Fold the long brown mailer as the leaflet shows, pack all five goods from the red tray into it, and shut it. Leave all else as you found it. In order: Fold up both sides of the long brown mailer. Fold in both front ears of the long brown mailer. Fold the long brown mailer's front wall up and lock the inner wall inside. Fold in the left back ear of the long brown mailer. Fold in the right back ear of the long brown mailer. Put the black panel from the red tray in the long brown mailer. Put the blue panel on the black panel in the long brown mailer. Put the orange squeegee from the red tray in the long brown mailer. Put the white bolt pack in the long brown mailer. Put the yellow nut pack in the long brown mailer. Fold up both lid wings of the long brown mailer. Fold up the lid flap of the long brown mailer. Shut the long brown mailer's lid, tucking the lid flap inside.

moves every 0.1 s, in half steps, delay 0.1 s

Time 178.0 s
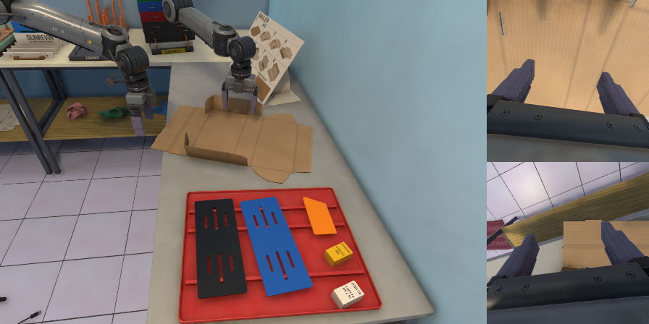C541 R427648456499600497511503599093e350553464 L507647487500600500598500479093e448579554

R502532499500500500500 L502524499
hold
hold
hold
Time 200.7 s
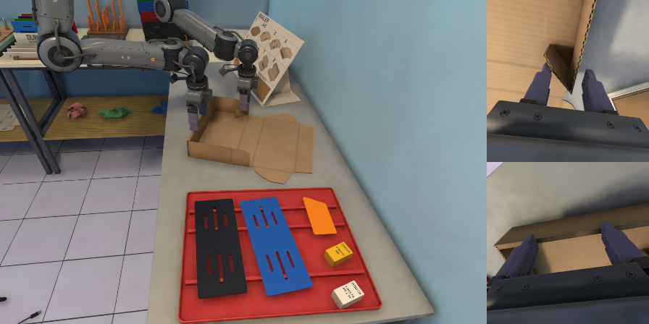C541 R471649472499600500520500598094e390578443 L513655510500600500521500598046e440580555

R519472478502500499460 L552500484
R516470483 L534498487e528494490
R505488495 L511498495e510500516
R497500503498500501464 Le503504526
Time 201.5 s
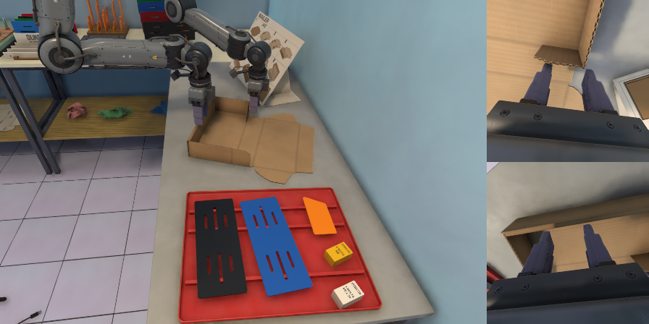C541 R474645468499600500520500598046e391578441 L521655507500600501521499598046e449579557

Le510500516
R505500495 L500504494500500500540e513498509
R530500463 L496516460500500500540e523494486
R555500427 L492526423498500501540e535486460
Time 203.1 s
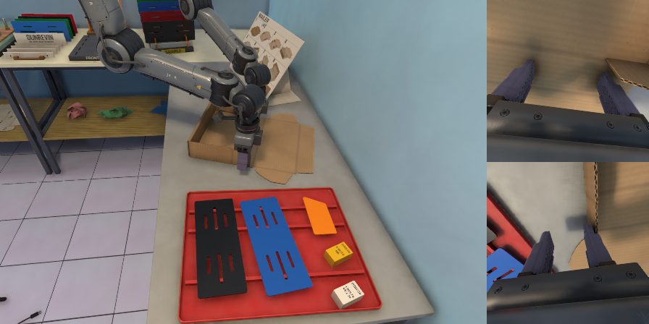C541 R511656426499600500520500598046e427579448 L520665484500600500521500598094e464572544

R500500554
R484498558
R463500549
R447500535502500499461
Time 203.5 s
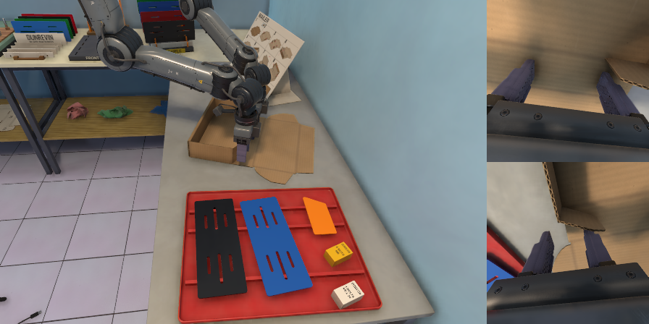C541 R508656438500600500520500598046e422580452 L520665484500600500521500598094e464572544

R441500513
R446500498
R461500494
R476500494
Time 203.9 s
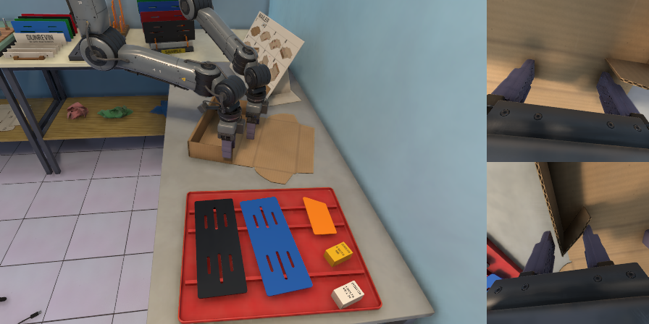C541 R497655439500600501520499598029e411581454 L520665484500600500521500598094e464572544

R488500495
hold
hold
hold
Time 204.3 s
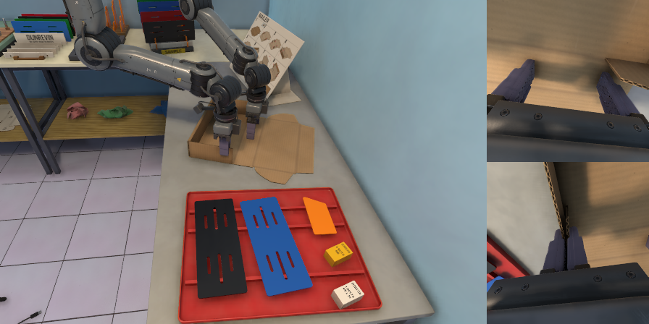C541 R495655438500600500520500598008e410581453 L520665484500600500521500598094e464572544

R497500505501498502538
hold
hold
R497500505502500499500
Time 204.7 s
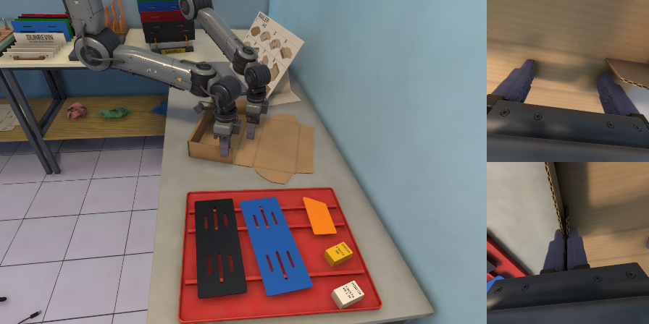C541 R495655438500600500520500598009e410581453 L520665484500600500521500598094e464572544

hold
hold
hold
hold
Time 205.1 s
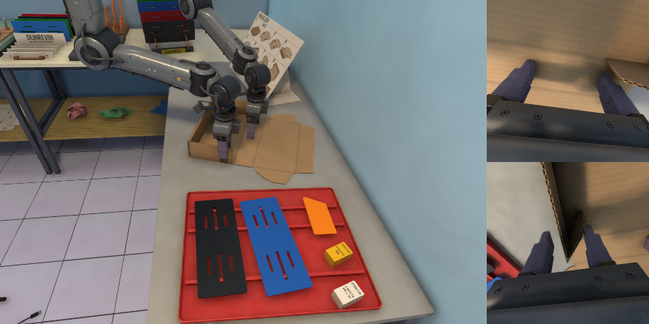C541 R495655439500600501520499598046e409581454 L520665484500600500521500598094e464572544

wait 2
R504500499
R521500503
R540500504 L497510505
R554500500 L497470505
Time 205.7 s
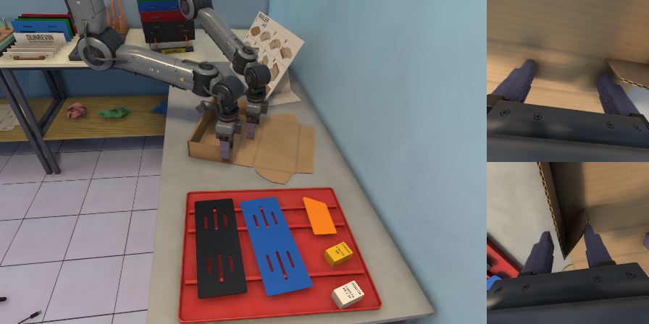C541 R500656439500600501520499598046e414581453 L520665484500600500521500598094e464573544

R554494494500500500504 L497424503500498500460
R532460489 L492400500500498500460
R505430478500498500500 L479410499500498500460
R467448453500494500500 L443444494500494500461
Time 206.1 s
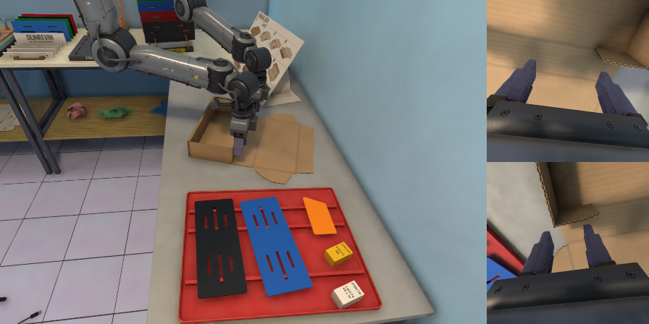C541 R507647437500600500519500598049e419580449 L518647484500600500520500598075e457576549

R442480430500492500500 L409478491502490499500
R429496418501492502500 L390496490502490501500
R430500415501492502500 L388500490501490502500
R431500413500492500500 L390500490500488500500
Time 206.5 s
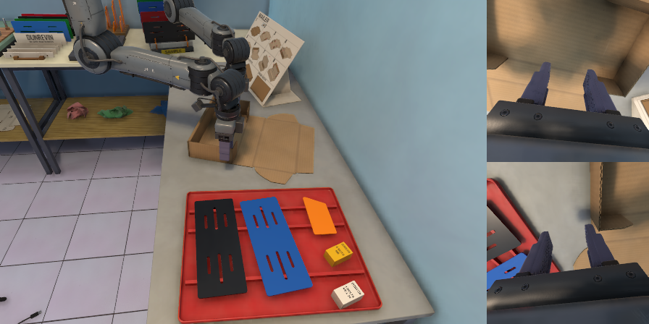C541 R493644419499600501513499599050e410581449 L496644482500600500513500599050e445580556

R429502413500492500500 L392500489500488500500
R428502414498492501500 L407502492500490500500
R432500415498492501500 L428500492500492500500
R438502421500492500500 L460500496
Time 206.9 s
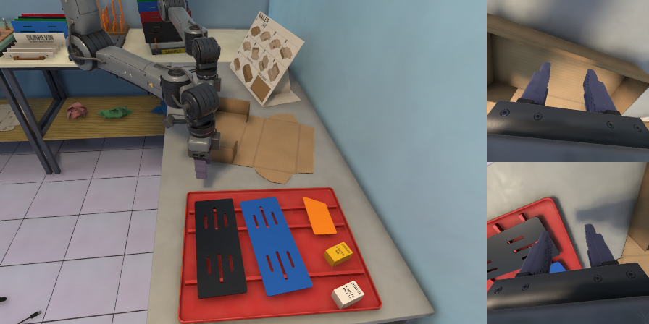C541 R478644400499600501507499600050e405581452 L475644480501600501505499600050e439581562

R447500433500492500500
R469500461
hold
hold
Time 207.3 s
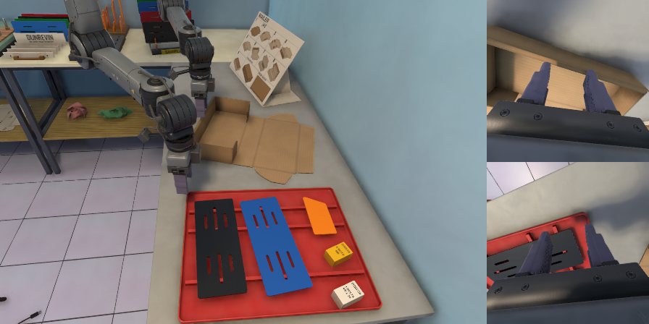C541 R471644390500600501503499600050e406581453 L473644479500600501504499600050e439581562

hold
B500499500
B501495501
B503486504
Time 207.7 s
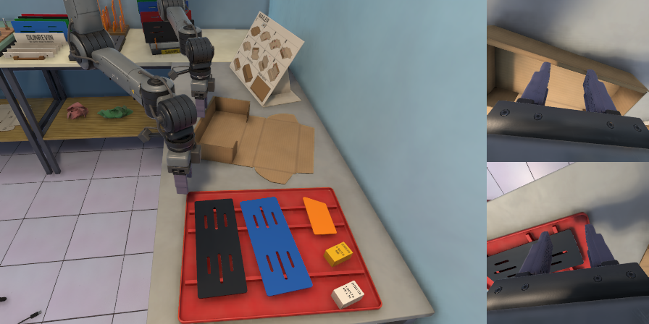C541 R471645390499600501503499600050e406581452 L473644479500600501504499600050e439581562

B506476507
B508466510
B510457512
B512450514
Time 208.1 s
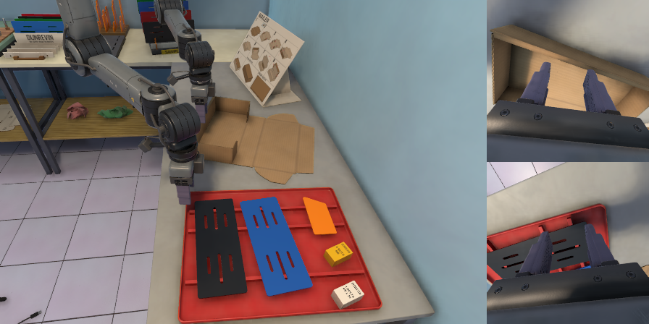C541 R475645377499600501500499600050e408581437 L475644466500600501501499600050e438581548

B513445516
B514441517
B515437518
B516436518
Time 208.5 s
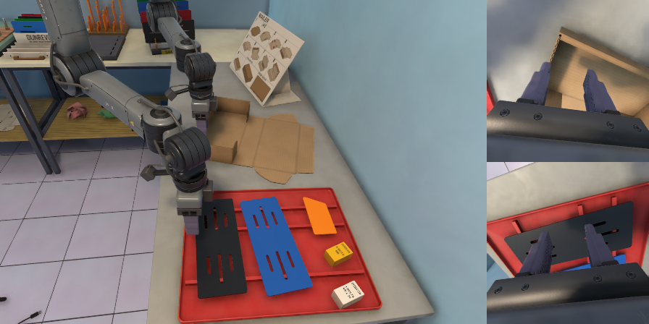C541 R482645353499600501495499600050e413581410 L478644442500600501496499600050e437581522

B516436518
B515439517
B514442517
B513447515
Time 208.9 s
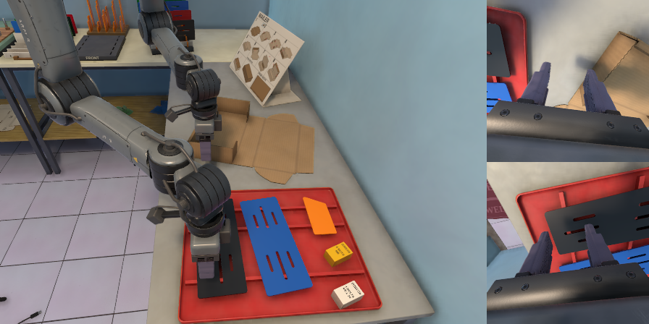C541 R492644329499600500490500599050e420581381 L483644417500600500491500600050e437581495

B511453513
B509461511
B507469509
B505478507
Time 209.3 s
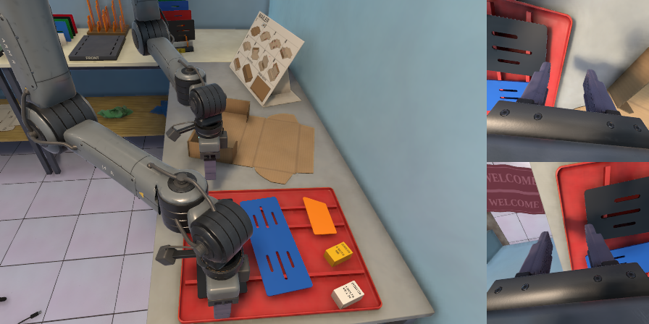C541 R499644313499600500486499599050e425581363 L487644401500600501487499599050e439581477

B503488504
hold
R499502504
hold
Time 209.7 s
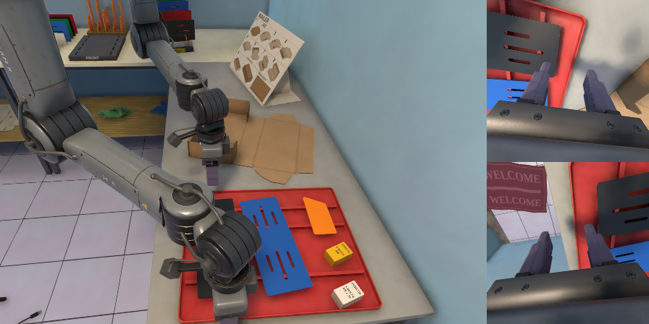C541 R501645311499600501485499599050e426581360 L488644399500600501487499599050e439581474

hold
hold
hold
hold
R498532507500500500510 L500534508
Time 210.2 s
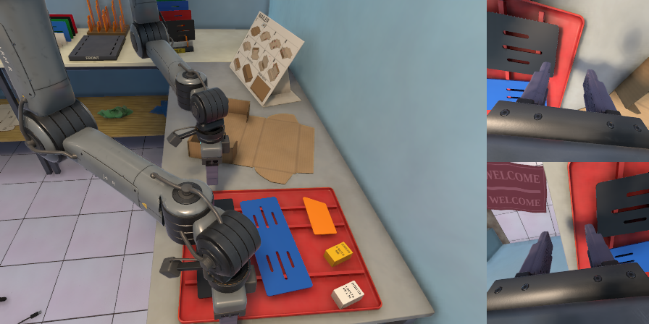C541 R501644311499600500485499599050e426581360 L488644399500600501487499599050e439581474

R498564515 L501566518
R497572519 L499572521
R498560515499502498500 L500562515
R499544504 L502546506
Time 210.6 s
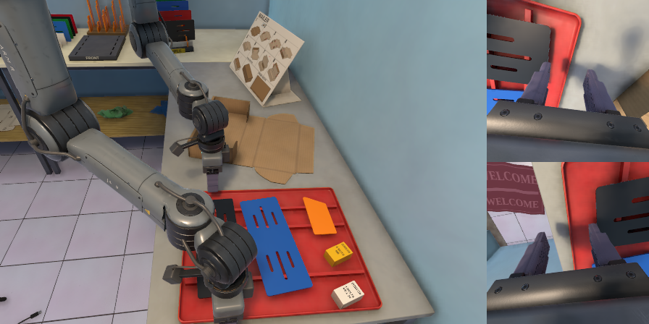C541 R500657314499600501486499599060e427581361 L488657402500600501487499599050e438581474

R501532502 L500532500
R499518504 L500516494
R498506509 L501504489
R499500511 L501500489
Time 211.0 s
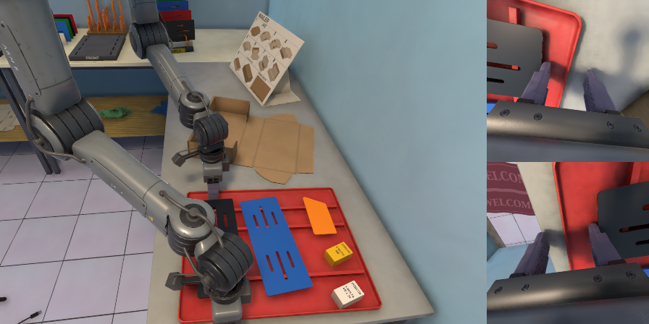C541 R500663315500600500486500599060e428581362 L488663401500600501487499599050e439580472

R499496513 L501498489
R499480513 L502482491
R498464517 L503460495
R499444527502498501500 L502438506
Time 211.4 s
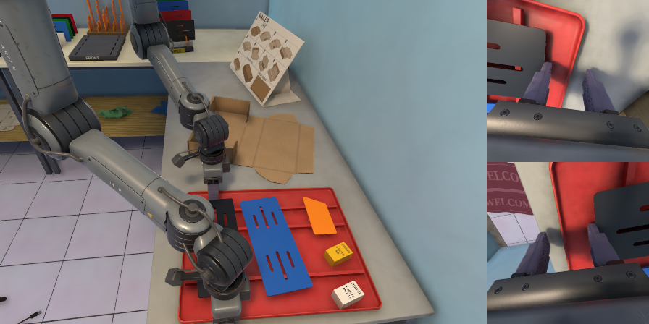C541 R500660315500600499487501599057e425580362 L488661401500600502486498599048e439581473

R497434542 L501426520
R494440562502502501500 L504434540496502499500
R492456579504504501500 L507450556496504499500
R487476599504506501500 L508470577498506499500
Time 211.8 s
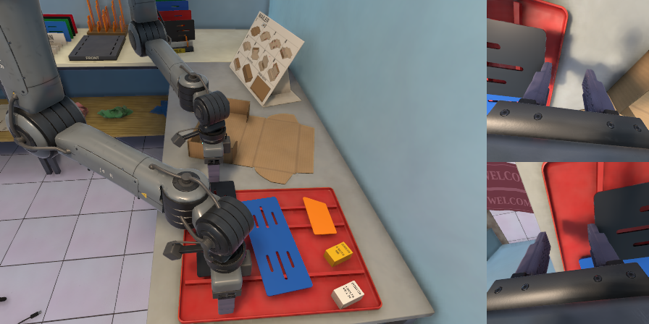C541 R499647324500600498488502599057e416579362 L488647410500600502487498599047e434581482

R486492613504508501500 L511486590498510499500
R484500620504508501500 L513494596496510501500
R484500620504508501500 L513496596496510499500
R484500620504508501500 L512498594496510499500
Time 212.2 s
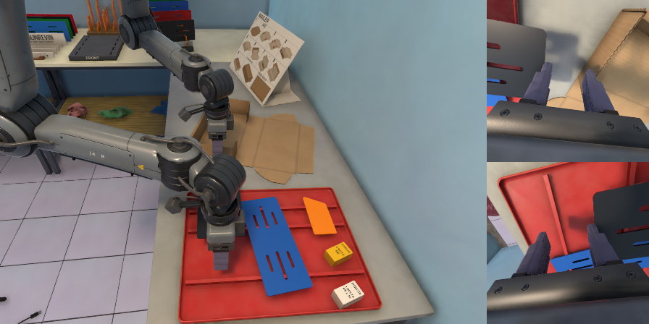C541 R496645345500600498494502600056e407577357 L490645432499600502493498600047e422579491

R485500624504508501500 L513498596498510499500
R485498624504506501500 L513496596498510499500
R483498624504508501500 L514496593496510499500
R483498624506508500500 L512498594496510499500
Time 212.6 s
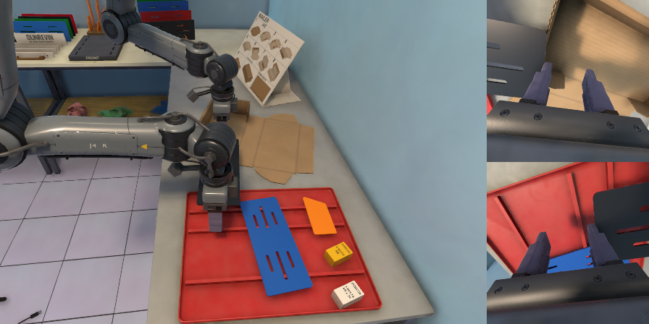C541 R492645369500600498501502600056e409577346 L493645456499600502500498600046e410576490

R485496624506508500500 L512498594498510499500
R486496626506508500500 L511498596498510499500
R486496626504506501500 L513498596498510499500
R483494624504508501500 L511500596498510499500
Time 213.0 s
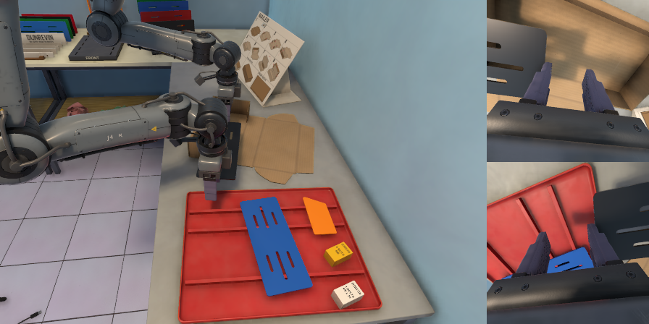C541 R489645393500600498509502600056e420579344 L496644479500600501507499600047e407576480

R485494624506508500500 L511500596498512501500
R485494624506508500500 L509500597498510501500
R485494624506508500500 L509500597498510501500
R487494623506508500500 L509500597496510501500
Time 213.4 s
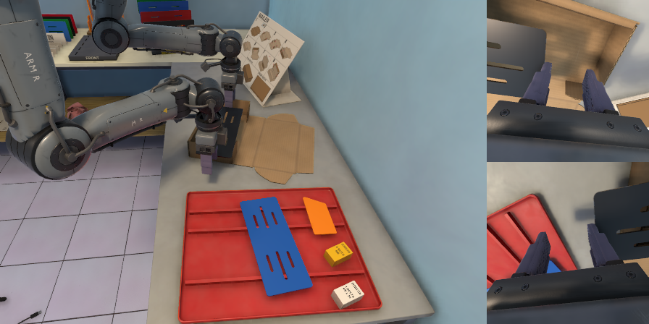C541 R485645417500600498516502599057e431581354 L498644503500600502515498599047e416578473

R487494615504508499500 L509500591496510501500
R493494574 L506500552
R498494532
L495504489
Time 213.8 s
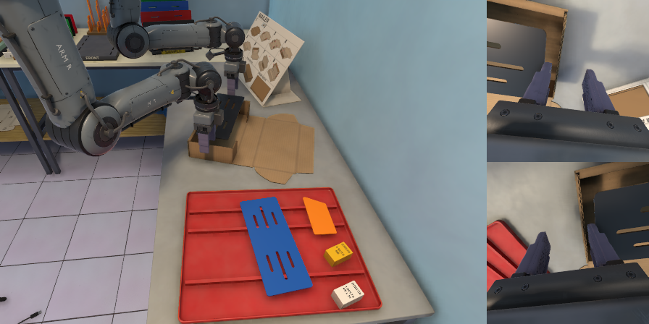C541 R482645435500600498520502598057e435580364 L500644520500600501520499598047e424580473

hold
hold
R503526512 L500532492
R504558507e458494544 L499566490
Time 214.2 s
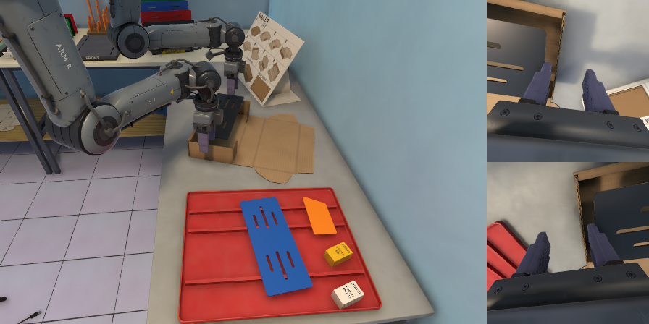C541 R482646434500600498520502598057e434580365 L500645519501600501520499598047e423580475

R501568510e458492551 L494576491
R499564511e470492543 L496570493e496500538
R500554508e481494530 L499558490
R502538508e491496515 L498544492
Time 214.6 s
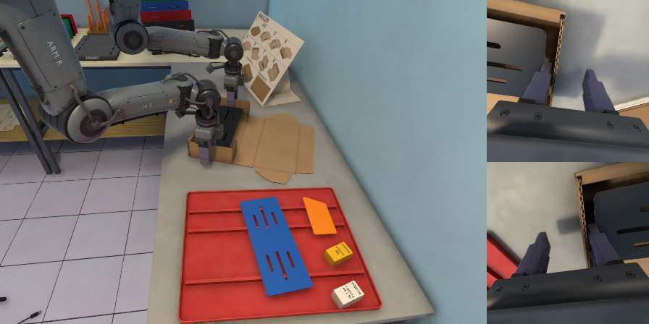C541 R482661434499600498520502598058e427579374 L499660519500600501520499598048e422580484

R501518502e495500497 L499524498
R501496496504500499500e493504483 L501500504
R501458496 L503458503
R501422496 L502420501
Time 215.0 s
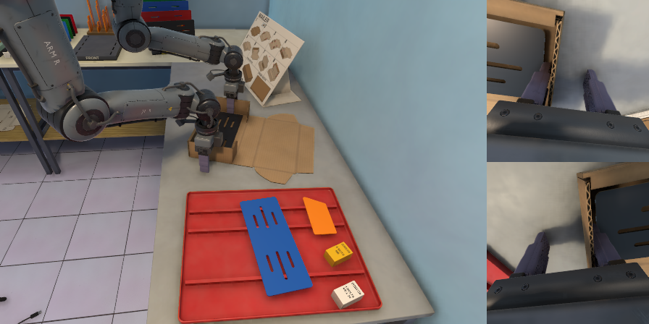C541 R482663433500600500520501598060e427580370 L499663520500600500520500598050e423580483

R504410493 L500410494
R509418481500498500500 L501418481500498500500
R522448451500494500500 L507448447500494500500
R536482418501492502500 L512480412501490502500
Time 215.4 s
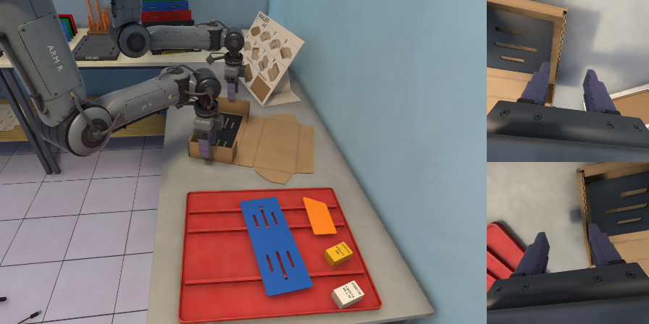C541 R483645431500600501519499598060e432581359 L500645517501600500519500598050e423580472

R544498399499490502500 L513498393501488502500
R545500397498488501500 L515502391500488500500
R548500400500490500500 L516502390500488500500
R548502398500490500500 L516500388498488501500
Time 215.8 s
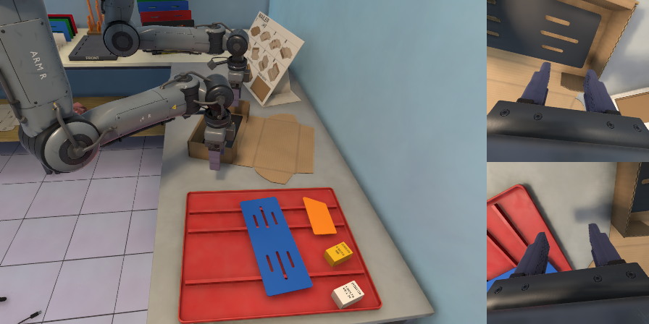C541 R493644409499600500511500599060e426581352 L504644493500600501510499599050e417579477

R548502398499490498500 L516500388498488499500
R548500398499490498500 L518500388499490498500
R546500399500490500500 L516502390500490500500
R548500398498490501500 L516502390498488501500
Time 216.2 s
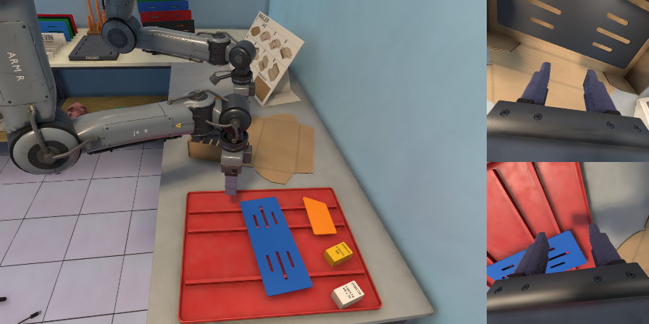C541 R504644386500600501503499600060e423580353 L508644468500600501501499600050e420580483

R548502398498488501500 L516500388498488501500
R548502398499488498500 L516500388498488501500
R546500401499490498500 L516500390500488500500
R548500398500490500500 L516500388500490500500
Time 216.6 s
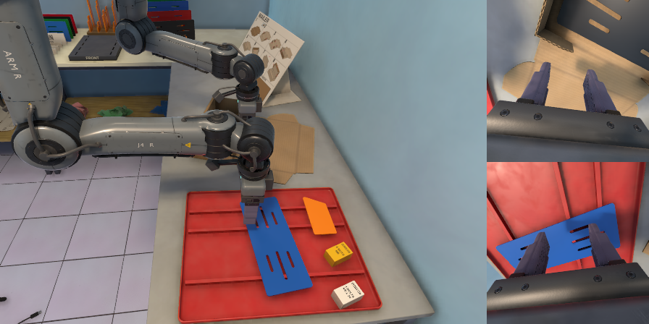C541 R515645364500600500494500600060e427581356 L512644444500600501491499600050e432581481

R547500397498490501500 L518500388498490499500
R548500398498490501500 L516500388498488499500
R546500399500490500500 L515500391498488501500
R548500398499490498500 L516502396500490500500
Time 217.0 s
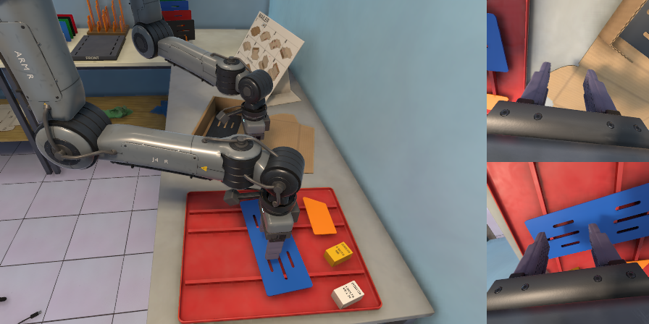C541 R526645341499600500486500599060e439581355 L515645419500600501483499598050e445580471

R548500400499490498500 L513510422500492500500
R543502406500490500500 L506516453
R533510429500492500500 L501512481498498501500
R519516456
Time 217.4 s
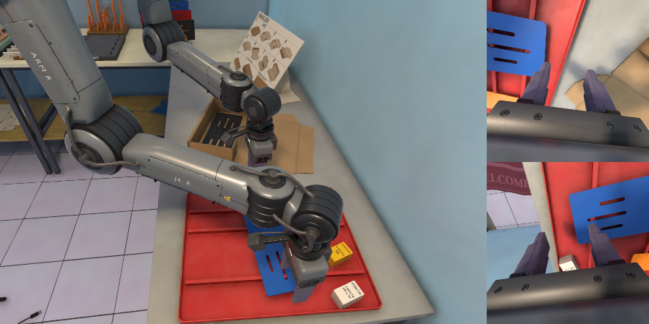C541 R536645320500600501479499598060e453578349 L518647404500600501478499598050e452578464

R508512481
R503504495 L498500501
hold
L500500500
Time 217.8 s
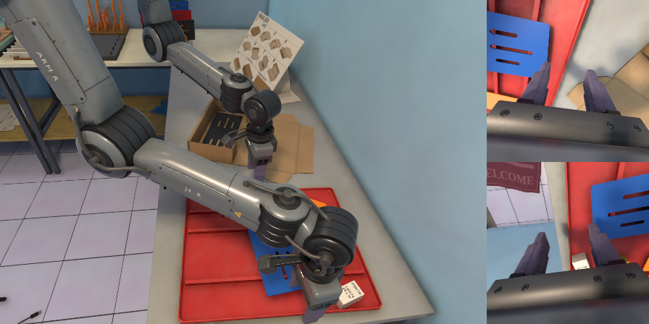C541 R538647316500600500478499598060e455577348 L518647404500600500478500597050e451578464

hold
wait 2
R499534502 L500534500e516498506
R499566504 L500566500e523494502
R499562504 L501564504e517494493
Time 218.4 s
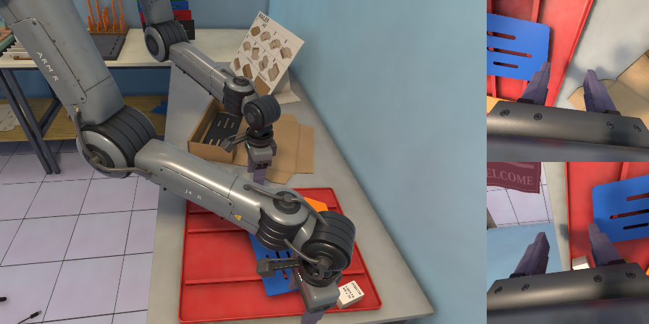C541 R538655317499600501478499598060e456577348 L518654404500600500478500597050e454577464

R500544500498498499500 L501546498
R500532500 L501532498
R499524502500500500500 L500522500
R500512506 L501512498
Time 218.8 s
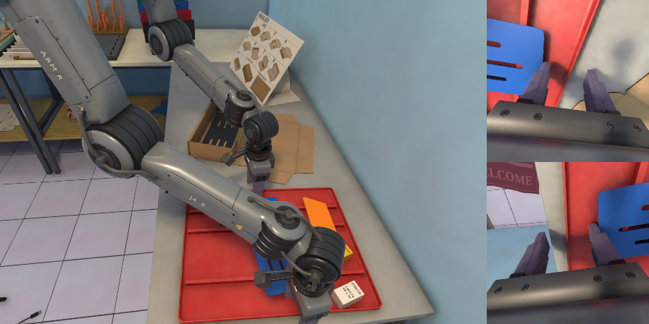C541 R538663317500600500477500597060e459576347 L518662404500600500478500597050e456576462

R498502509 L502504491
R499500511 L503502487
R497498511 L501498487
R497482513 L501482489
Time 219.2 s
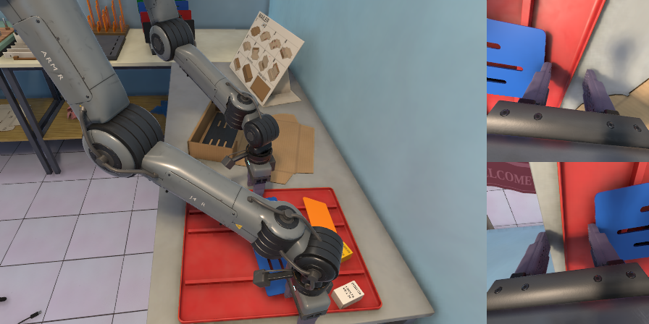C541 R538663318500600499478501597058e458576347 L518663403500600501477499597048e457576461

R496464516 L500460494499500498500
R493444527 L498438507
R487434543 L493428520
R478442559502502501500 L491434537498504499500
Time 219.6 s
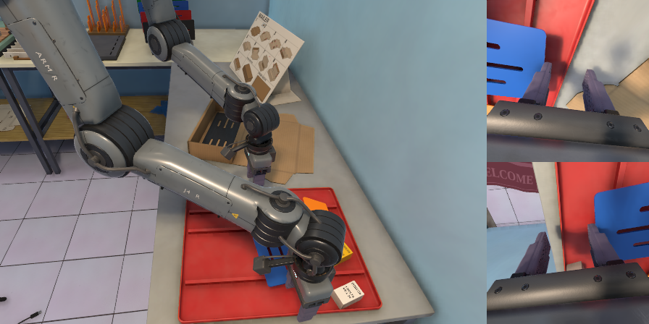C541 R537651321501600499478502597057e452578350 L517652406500600502477498597048e453578466

R472458574502504501500 L491450552498506499500
R464478590504506501500 L489470567496508499500
R455494603505508503500 L488486580496510499500
R450500608503510503500 L487494584498512501500
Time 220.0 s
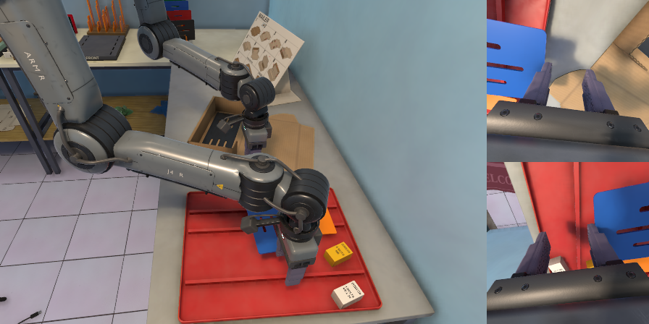C541 R529645337501600498483502599056e440580354 L514645423500600502482498598047e442580476

R452502610502510501500 L489496584498512499500
R454500609504510501500 L488496582496512499500
R453500612504508501500 L487496584496512499500
R453500612504508501500 L487496582496512499500
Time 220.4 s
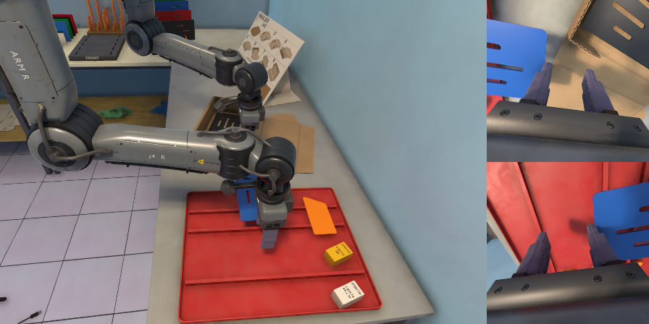C541 R519645358500600497491503600056e429581354 L511645444499600502491498600046e431581483

R453500612504510501500 L488498582496512499500
R454500614506510500500 L488498582496512499500
R454498614506508500500 L487498582496512499500
R454498614504508501500 L486498580496512499500
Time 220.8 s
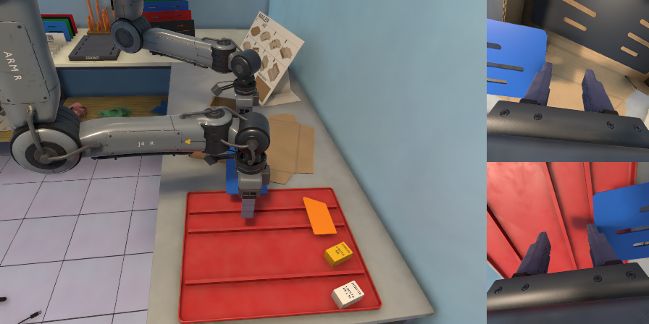C541 R509645379500600498500502600056e424580352 L508645465500600502499498600046e421580483

R455496613504510501500 L486498580498512499500
R455496613506510500500 L487498582498512499500
R454496614506508500500 L487498582496512499500
R454496614506508500500 L485500583496512499500e506502461
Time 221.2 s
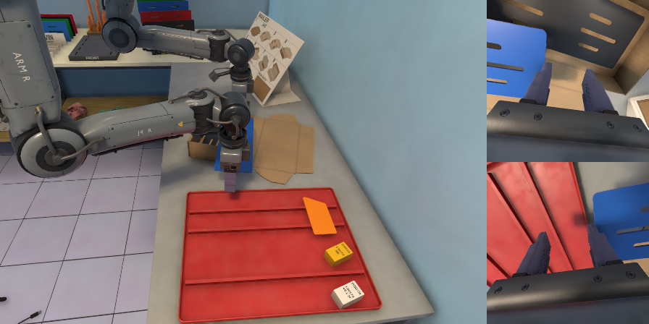C541 R498645400500600497508503600056e427580350 L505644486500600502507498600046e417579479

R455494611506510500500 L487502582496512499500
R455494613506510500500 L485500585498512501500
R455494611504510501500 L485500583498512501500
R457496611504510501500 L485502585496510501500
